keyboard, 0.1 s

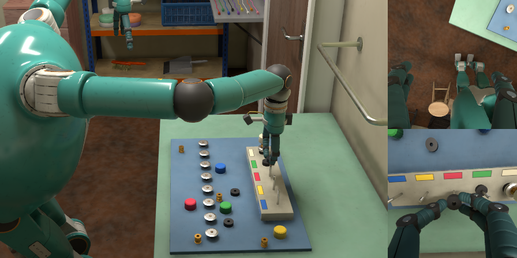R 211 775 1233, 0 100 -1, -3 1 100, 18, tips 0 -17 145, 12 18 146, -12 18 146. L -224 567 1618, 0 100 0, 33 0 -94, 126, tips 0 75 145, 12 -74 147, -12 -74 147. Base. Camera 880, 0 49 87, 100 0 0

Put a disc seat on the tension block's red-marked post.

R> f4 x15
